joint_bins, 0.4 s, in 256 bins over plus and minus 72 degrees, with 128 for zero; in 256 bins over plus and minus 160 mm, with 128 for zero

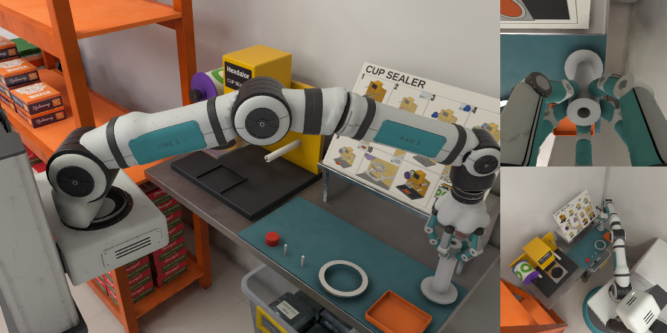R joints 38 65 42 5 69 97, 668 -446 955, 10 1 -99, -72 -69 -8, 28, tips 0 -22 146, 21 -7 146, 13 18 146, -13 18 146, -20 -7 146. Torso joints 704. Base. Camera -109 -769 1619, 50 68 -53, 81 -59 0

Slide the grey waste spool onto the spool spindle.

128 126 127 128 131 128 20 128 132 126 123 129 124 125 124 124 131 123 124 132 129 124 128 128 128 128
